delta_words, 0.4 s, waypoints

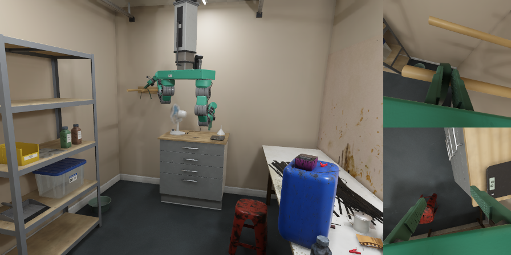R 215 455 2526, -6 99 9, 20 -7 98, 104. L -598 50 3015, -74 66 16, 22 0 98, 19. Base. Camera 742, 0 18 98, 100 -3 0

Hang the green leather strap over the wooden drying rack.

R right 0 L down 3 away 2 tipaway 0 close 1 B500500500
